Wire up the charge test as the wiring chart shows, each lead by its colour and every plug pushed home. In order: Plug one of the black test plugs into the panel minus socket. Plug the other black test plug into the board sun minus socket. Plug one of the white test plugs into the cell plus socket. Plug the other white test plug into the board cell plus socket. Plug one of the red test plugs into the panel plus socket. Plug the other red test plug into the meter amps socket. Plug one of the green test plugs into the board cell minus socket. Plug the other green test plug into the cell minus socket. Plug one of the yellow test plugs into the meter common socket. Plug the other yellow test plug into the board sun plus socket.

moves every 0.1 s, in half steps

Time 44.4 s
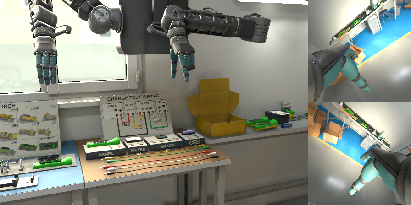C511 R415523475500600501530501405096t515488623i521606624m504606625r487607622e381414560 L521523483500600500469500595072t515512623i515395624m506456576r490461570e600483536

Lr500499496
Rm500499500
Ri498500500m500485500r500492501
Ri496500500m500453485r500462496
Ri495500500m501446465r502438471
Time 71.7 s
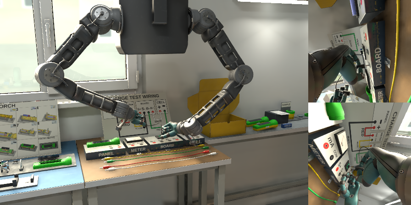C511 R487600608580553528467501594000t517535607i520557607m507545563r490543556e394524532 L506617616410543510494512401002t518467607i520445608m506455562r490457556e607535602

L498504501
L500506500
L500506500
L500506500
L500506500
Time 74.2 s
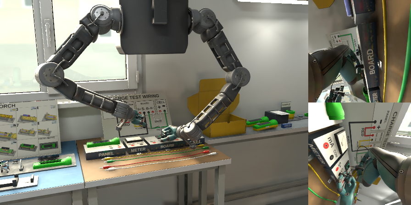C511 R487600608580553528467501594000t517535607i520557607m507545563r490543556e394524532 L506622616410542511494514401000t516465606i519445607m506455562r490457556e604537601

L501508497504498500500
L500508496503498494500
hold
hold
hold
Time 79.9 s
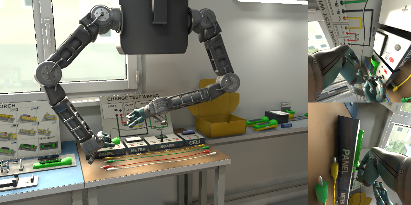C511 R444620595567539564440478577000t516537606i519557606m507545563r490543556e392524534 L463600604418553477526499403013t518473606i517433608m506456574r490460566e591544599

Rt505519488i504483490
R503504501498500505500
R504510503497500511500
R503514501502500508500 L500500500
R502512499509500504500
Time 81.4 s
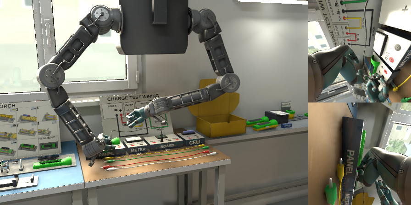C511 R444623595565541564441475576000t514538605i519557607m507545563r490543556e395526533 L463600604418553477526499403013t518473606i517433608m506456574r490460566e591544599

R504506500499500507500
hold
hold
hold
hold
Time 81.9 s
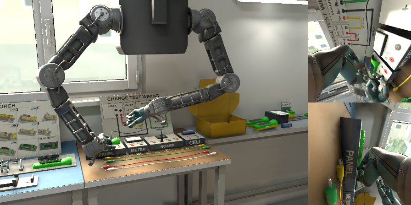C511 R444623595564543564441474576000t514538605i519557607m507545563r490543556e395526533 L463600604418553477526499403013t518473606i517433608m506456574r490460566e591544599

R500506500
R498506501498498501500t505514492i503487493m500500502r500499501
R496506500t504503498i501498498m500499506r500499505
R493504499t503492502i499507501m500498508r500500507 L502500499
R485494494497500499500t504491502i499509501m500499505r500498508 L512500498500500496500
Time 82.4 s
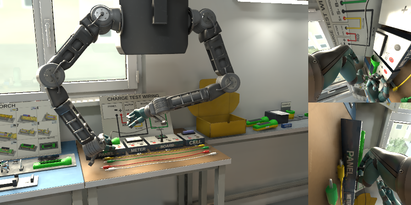C511 R443623595563544564441474576004t516533606i518561607m507543570r490542562e395525533 L464600604418553477526499403013t518473606i517433608m506456574r490460566e591544599

R476480486496500497500t503490502i499509501m500500503 L524500494501500490500t499506500i499494500
R471460477488500495500t501495500i499504501m500501504 L539500487505500484500t498514506i498483508
R474446469479500496500t500499499i499500500 L554500481506498478500t498517514i498477518
R481444462474500503500i500499500 L568500478507498476500t499518517e540478489
R494452457475502512500 L577502478508500470500t502511511
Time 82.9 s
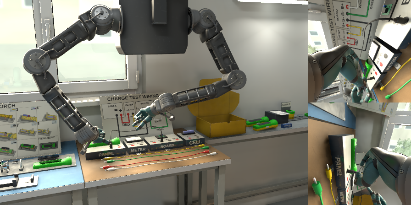C511 R437614589563552558440486579013t518527606i517567608m507544574r490540566e383511530 L475600600427566479527499404044t516492620i515409625m506456574r490460566e598540598

R510464456478504522500 L583502476509500467500t501504504i500500501
R517476456482504529500t499494500i499506500 L582502475509498467500t500501501
R522482458481504531500t498486506i498517508 L583502476509498467500t498501500
R524482457482506533500t498483514i498523518 L582502475509500467500
R522482458482506533500t500481516 L580502476509500467500
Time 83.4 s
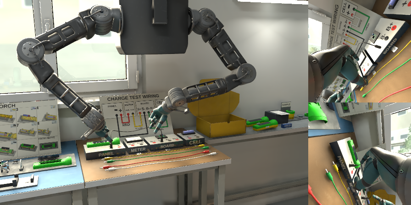C511 R441608576549575543446487584034t516515614i515584619m507544574r490540566e379502527 L498601594450585485527499404050t515497625i515409626m506456574r490460566e608533595

R521484456482506533500t502488511 L579504474509500467500
R522484458484506532500t500495504 L581504473509498467500e525474479
R524484457484506532500 L581506473509498467500
R522484458482504533500t498499500 L579508477509500467500
R523486460482504533500 L573514480509500467500
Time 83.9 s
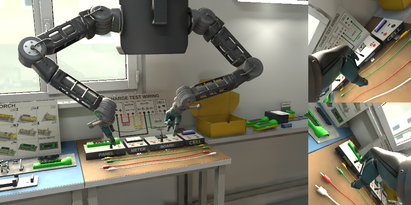C511 R447604563524594525455487588050t516503624i515591626m507544574r490540566e383502522 L522603588479598493528499404050t515497624i515409626m506456574r490460566e615527591

R521498463482506533500 L569520480509498467500
R519512464482506533500 L565524482509498467500
R517522465482506533500e552530466 L566524484509500467500
R518526467482506533500 L566524484509500467500
R516528468482504533500 L565526482509498467500
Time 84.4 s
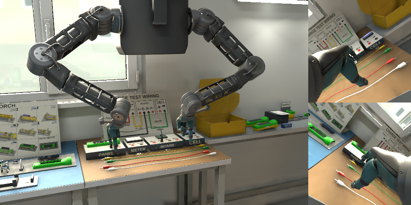C511 R451608553495600508463491592050t515502624i515591626m507544574r490540566e394509514 L541609584509600502529499404050t515497624i515409626m506456574r490460566e616526587

R517528470483504535500 L565526482509498467500
R516528468482506533500 L566526484509500467500
R518530467482506533500 L566526484508500466500
R516530468482506533500 L565526482509500467500
R517530470484504532500 L564526483509500467500
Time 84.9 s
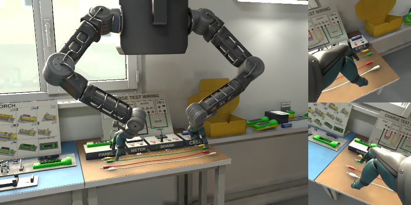C511 R454615544466594493469496595050t515502624i515591626m507544574r490540566e411518510 L560616580537592511529499404050t515497624i515409626m506456574r490460566e613526583

R517528470483504530500 L560528485508498470500
R515530473483504528500 L550530491507498476500
R508536486488504520500 L531534499503500485500
R502542499492502511500 L512536505501502493500
R497536506 L500532509
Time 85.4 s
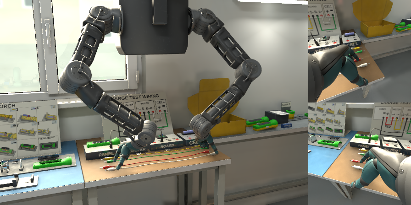C511 R456624540449585484472501596050t515502624i515591626m507544574r490540566e425525511 L569624579551585515530499405050t515497624i515409626m506456574r490460566e609529580

R497526506 L497522506
R499516503500500500500 L497514504
R499510503 L499508503
L499504503
R501502502
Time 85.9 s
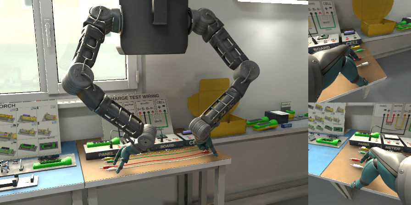C511 R455627541449584484472501596050t515502624i515591626m507544574r490540566e427527513 L569627580551585515530499404050t515497624i515409626m506456574r490460566e607530580

hold
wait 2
R491504500497500499500 L511502503497498499500
R482508501495498498500 L521506509495498498500
R483514503495498498500 L525512511495498498500
R489518501495500498500 L518518508496498497500
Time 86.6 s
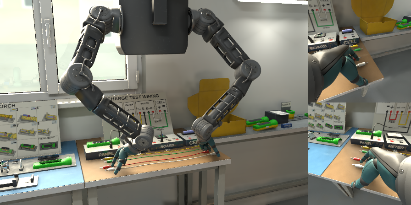C511 R453630541450584481472504596050t515502624i515591626m507544574r490540566e426527513 L573628581551585513531495405050t515497624i515409626m506456574r490460566e609529582

R497518499 L511520503
R500514496 L503516498
R503508489 L502510492
R504504482 L505504484498500501500
R507502476 L506500478
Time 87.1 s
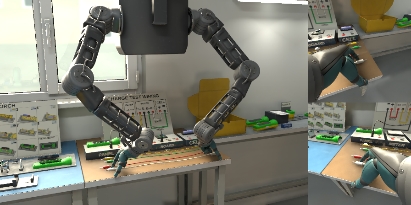C511 R453632539450584481472505596052t515502624i516595625m507544574r490540566e427528514 L574631580552585512531495405051t515497624i515407625m506456574r490460566e608530582

R509502475i499496500 L506500478
R506500485i499495500 L503500489i500503500
R499498503t500502499i499499500 L499498503t500498499i499505498
R495498512t501508493i499501500 L498498513t501492493i500512485
R496500514t501513484 L497498515t501488484i501512483
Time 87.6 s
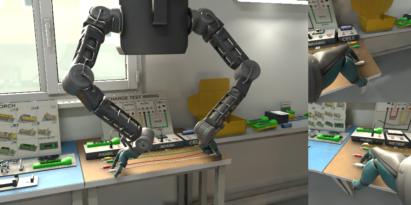C511 R454632538450584481472505596045t516509620i515594625m507544574r490540566e427528513 L574631579552585512531494405038t516491620i515419616m506456574r490460566e608530581

R496500514t500510484 L495500516t500491484i501509487
R495502512t500509489i500501500 L496502514t500491489i501509495
R491506509503500501500t500503496i500494500 L500506512503500501500t500496498i500499500
R490512506505500502500t500505498i500486500m500500498r500500499 L506510510505500502500t501494498i501505498m500500499r500500499
R487520505t500508498i501479499m500500497r500500497 L507516508505500502500t501496499i501503500m500500501r500500501
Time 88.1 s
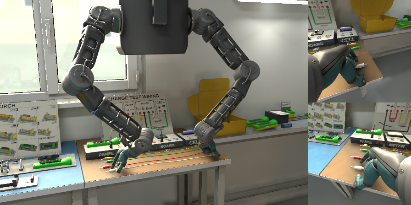C511 R453632541449585484472502596031t516520606i515589625m507544573r490540565e427529514 L575632582551585514531497405022t517479607i517428607m506456574r490460565e608530583

R485526502503500501500t501512497i502475497m500500497 L504520507505500502500m500500501r500500501
R484532495t501509498m500500497r500500497 L502520503
R484534488i500482497m500500497r500500497 L501516502t500499500
R486534483i499485497m500500497 L499512498t500499500i500504499m500500499r500500499
R487536480t500502500i499486494m500500497r500501497 L500508496t500494498i501508497m500500497r500500497
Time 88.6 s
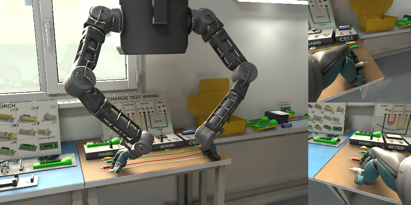C511 R452634544448585489473496596015t517531604i518579621m507544568r490540560e428530516 L575636584551585516531499405018t518477606i518432607m506456574r490460566e606532582

Rt500501500i498489495m500500497r500501497 L500508496t500492498i501509497m500500497
Rt500502500i498488495m500500497 Lt500489497i501510497m500500497r500500497
Rt501503500i499487496m500500497r500501498 Lt500490498i501508498m500500497r500500497
R495522478489498497500t501504499i499486496m500500497r500501498 Lt500492498i501507498m500500497r501500497
Rt501504499i499488496m500501498 Lt501493499i501506499m500500497
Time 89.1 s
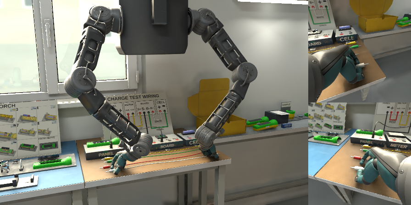C511 R450636543448585488472497596009t518535603i519573611m507544564r490542557e428531516 L575637584550585516531500405001t518465604i519442604m506456569r489459562e606532583

Ri498493498r500501499 Lt500493498i501507498m500500497r501499497
Rt501509498i500492494 Lt500492497i501509497m500500497
Lt501491497i502510497m500500497r500499497
R501498497500500500500t500507498i500494497 L501500497500500500500t501491496m500500497
Rt500506498 Li502511496m500499498r500499497
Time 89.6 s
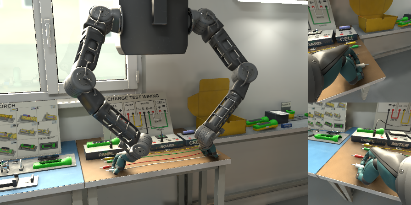C511 R450637542449585486472499596000t518541603i518564605m507545563r490543556e428531516 L574636584550585516531500405000t519464605i520442607m507456564r490458558e606532583

Rt501506498i501495499 Lt500490495i501512495
Rt501507497i501494498
Ri501493498
L501500497t502486492i503514492
R500494500t501505498i501495499 L501494497t502482490i504517489
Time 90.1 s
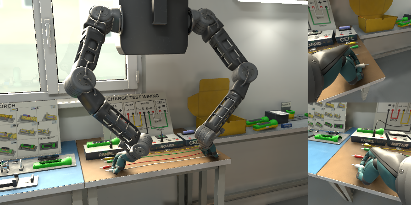C511 R450636542449585486472499596000t518543604i518565606m507545563r490543556e428531516 L575636584550585516531500405000t518464605i519443607m507455563r490457556e606532583

R502484499 L501486497
R501476497i501494498 L500478500t501484491i503516491
R500470500t501506497 L500470500t501489494i502512493m500499499r500499499
R503466501 L497466499t501492496i502509495
R505466502 L496466497
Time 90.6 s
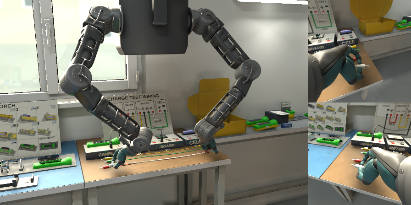C511 R451629542449585486472499596000t518542604i518565606m507545563r490543556e425528514 L574629584550585515531499405001t517465606i522444607m506454562r490456555e610529583

R504472500 L497472499t502490495
R504478503 L496478500t502491495i499508496
hold
hold
hold
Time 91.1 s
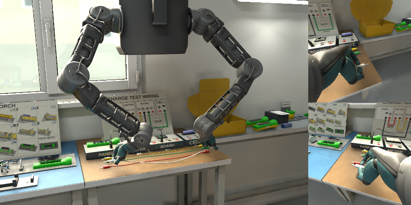C511 R451625542449585486472499596000t518542604i518565606m507545563r490543556e423526512 L574625583550585516531499405001t518465606i518443608m506454562r490456555e612528584

R500500500
L500500500
hold
hold
R510492510503500494500 L497490506500502509500
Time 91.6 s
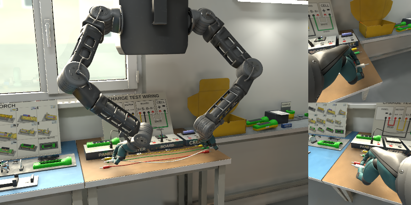C511 R452625542449585486472499596000t518542604i518565606m507545563r490543556e423526512 L573625583549586516531500405001t518465606i518443608m506454562r490456555e612528584

R519482522506500485500 L494480515499502519500
R528472535507500476500 L492472523497502527500
R532466541508500470500 L490466526496504534500
R534462545509500467500 L488462527497506536500
R537462546509498467500 L488462527498504538500
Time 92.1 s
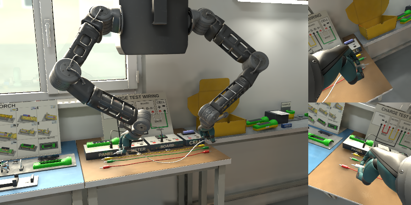C511 R459618551468594492472498596000t518542604i518565606m507545563r490543556e416523512 L570618589528595512527504404001t518465606i518443608m506454562r490456555e621520591

R537462546509498467500 L488464527498504538500
R538462547509500467500 L489464529498504538500t501490495i502509495
R535462547511500466500 L489462529498504538500t501491495
R537464546512500468500 L488462527496504539500t501490495
R537464546510500469500 L488464527495504537500t501491495
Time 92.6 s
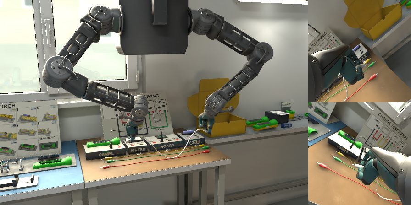C511 R471608565499600502470498596000t518542604i518565606m507545563r490543556e408520514 L565607597491599508520510402001t518465606i519443608m506454562r490456555e630510602

R537464546509498467500 L491464528497504536500
R535464547511498466500 L489466529498506538500
R538466547511500466500 L488468527498506538500
R545474553509500467500e494506510 L487478530498504538500
R551484559509500467500e507516512 L487492535498504538500
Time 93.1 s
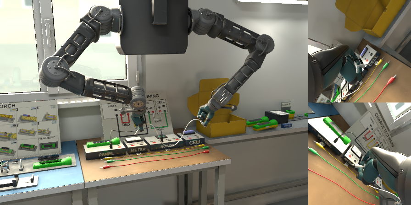C511 R483599578529595511469499595000t518542604i518565606m507545563r490543556e404520517 L561599604459591507512513402001t518465606i519443608m506454562r490456555e635500611

R558494564509500467500 L486504540496504539500
R563500568510500469500t501507496i501493497 L487510542495504537500
R566504569510498469500t501506497i501494498 L485512543497504536500
R566504569510500469500t501508496i501492497 L486512540498504538500
R565504567508500470500t501510495i502490496 L483512539496506539500
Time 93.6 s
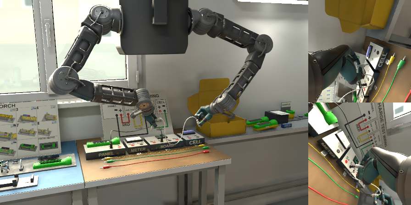C511 R501599597554582519469498595000t518543605i518564607m507545563r490543556e411530523 L556601615431572506504512401001t518465606i519443608m506454562r490456555e635499616

R564502570508500470500t501512493i502488495e538538527 L484514541496506539500
R566502569509500467500t502514491i502487493 L484514541495504537500
R565504567510500469500t503515490i503485492 L484514541497504536500
R559504561508500473500t503516489i503484492 L482520538497504536500
R554504555507500476500t503517489i503483491 L484528532497504531500
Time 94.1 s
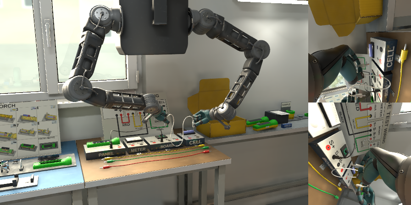C511 R518599614573564525468500595000t518543605i518564607m507545563r490543556e421539532 L550605625412546508496509400001t518465606i519443608m506454562r490456555e632505617

R542502543506500478500 L484538520497504520500
R533502534505500484500t503515490i503485492 L487546510
R523502524503500489500t503513491i503486493 L491540500e481532483
R516502516503500494500t502509495i502491496m500501499r500501499 L496528500
R509502509503500496500t501506496i501493497 L499516498
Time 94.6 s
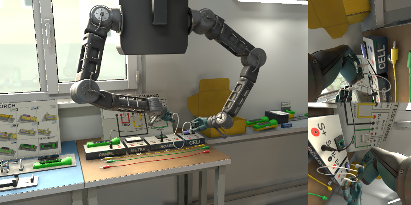C511 R525600622579554527468499595000t518543605i518564607m507546562r490543555e427543537 L548614627409541509494508400001t518465606i519443608m506454562r490456555e627514614

R506500506501500497500 L498510501
Rt501507496m500499500
R501500502 L500502500
hold
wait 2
L498502501
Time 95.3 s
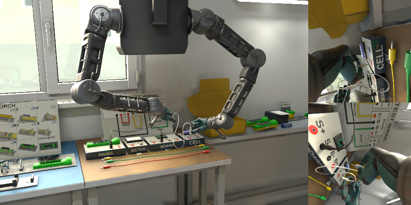C511 R526600623580553527468500595000t518543605i518564607m507545562r490544555e428543537 L548615627409541509494508400001t518465606i519443608m506454562r490456555e626515614

L496504505501500502500
L494506506
L494506506501500502500
L497506502
L498506501
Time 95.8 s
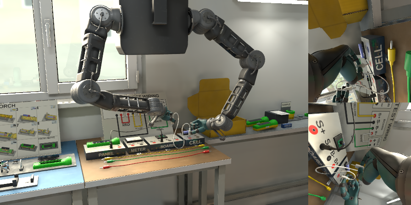C511 R526600623580553527468500595000t518543605i518564607m507545562r490544555e428543537 L546616628409540509494508401001t518465606i519443608m506454562r490456555e625517614

L500506500
L500504500
L500504500
L500506500
L500506500
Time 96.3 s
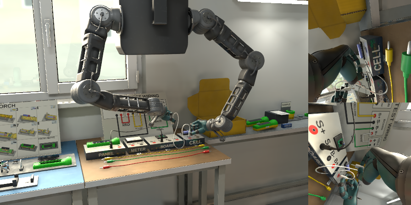C511 R526600622580553527468500595000t518543605i518564607m507545562r490544555e428543537 L546618628409540509494508401001t518465606i519443608m506454562r490456555e624518613

L500506500
L500506500
L500506500
L500506500t502489494i502510494
Lt502487493i502512493
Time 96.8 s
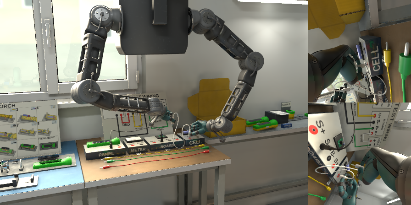C511 R526600623580553527468500595000t518543605i518564607m507545562r490544555e428543537 L546619629409540509494509401001t518465606i521443608m506454562r490456555e624519613

Lt502485492i501514492
L499500498t503482489i502517489
hold
hold
Li504516489
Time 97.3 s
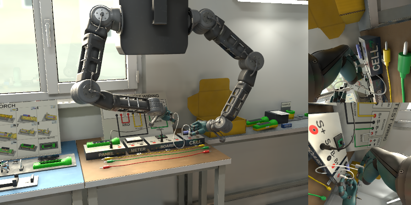C511 R526600622580553527468500595000t518543605i518564607m507545562r490544555e428543537 L546619628409540509494508401000t517464606i518443608m506454562r490456555e624519613

hold
L501500502
Lt504481488i504518488
hold
L500502500501500502500
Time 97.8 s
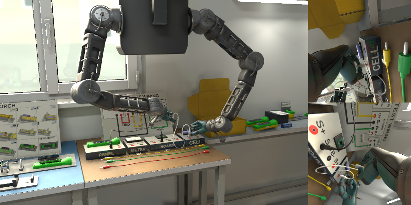C511 R526600622580553527468500595000t518543605i518564607m507545562r490544555e428543537 L546618628409540509494508401000t518464606i519443608m506454562r490456555e624519613

L500508500
L500512500502500503500
L502514499507500505500
L499512498511500503500
L498512497510500497500
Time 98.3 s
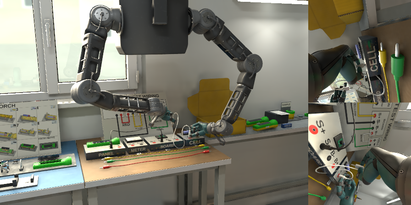C511 R526600622580553527468500595000t518543605i518564607m507545562r490544555e428543537 L546620628408537511493513401000t517464605i518443608m506454562r490456555e622522612

L497512499504500491500
L497510502496500489500
L497512504489498492500
L497512504487498501500
L501512502489500509500t504482489i504518487
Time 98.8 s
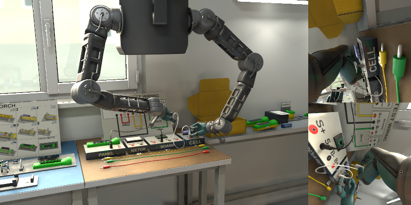C511 R526600623580553527468500595000t518543605i518564607m507545562r490544555e428543537 L546621628409542508494508400000t517464605i518443608m506454562r490456555e623520613

L503510501499500514500
L502506499506500510500
L498506497507500501500
L496506497506500494500
hold
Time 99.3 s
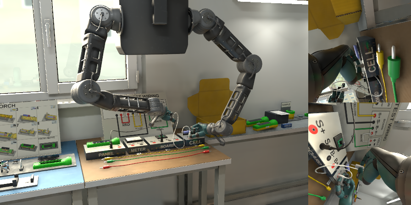C511 R526599623580553527468500595000t518543605i518564607m507545562r490544555e428543537 L547622628408538510494511401000t516464605i519443608m506454562r490456555e621522612

hold
L497502499t503485492i503515490
L500500500t501494497i501506497
L500498500501500502500t500501500i500499500
L500496500t500503500i500497500
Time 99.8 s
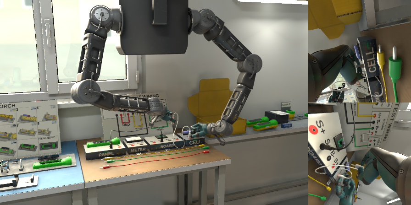C511 R526600623580553527468500595000t518543605i518564607m507545562r490544555e428543537 L547621628408538510494512401002t516465606i518442609m506454562r490456555e621522612

R502504499503494498500 L509488500t500505500i500495500
R504510495509488495500 L521478497499500498500t500508500i499491499m500501505r500502504
R511514491513482490500 L535462492494498494500i499493499m500502507r500503506
R513518490516478488500e527504503 L539448492491498489500t501503501i499497500m500502507r500502507
R514518492520474487500 L531438499489490485500m500500506r500501506
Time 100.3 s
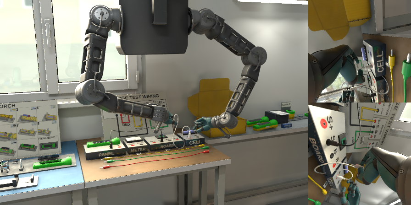C511 R527603622578545544454493589000t518543605i518564607m507545562r490544555e433543536 L554612627410544507496508400013t517473606i517433608m506457570r490459562e628513615

R516520491519474485500 L516436505489480485500m500500505r500501504
R515526494517476486500 L497444515491472489500
R514534497515480489500 L486458519496470493500r500500501
R512542500510488494500 L482470517497474495500r500500501
R509544504 L486476512498478497500m500500501
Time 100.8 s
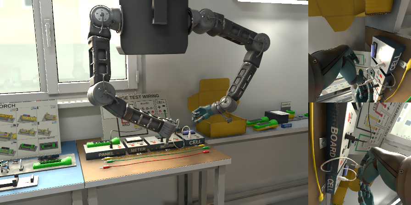C511 R531610621573530562439486578000t518543605i518564607m507545562r490544555e443547544 L552601630416552484519501402013t517473607i517434608m506457574r490460566e634496624

R505536504t502510494i502491497m500500501r500499501 L490482510499484498500
R504526503t501508495i501493498 L495490507499490498500
R502518499 L497494502
R502510499i501493497 L498496501500496500500
R500506500 L498498501
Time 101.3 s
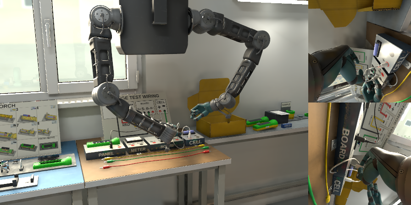C511 R532616622573531562439486578000t518543605i518564607m507545563r490543556e447548548 L551598631418553478526501404013t517473607i517434608m506457574r490460566e635492627

hold
hold
R500500500
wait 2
R501500502496500500500
R500502504489500501500
R500502504485500502500
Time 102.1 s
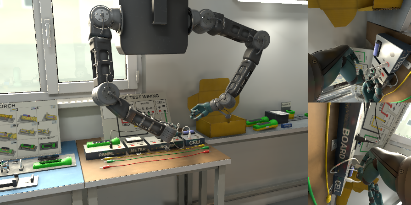C511 R532616622572533560439489579000t518543605i518564607m507545563r490543556e446548547 L551598631418552478526501404013t517473607i517434608m506457574r490460566e635492627

R500502504485500502500
R500502504487500501500
R501504502
R500506500
hold
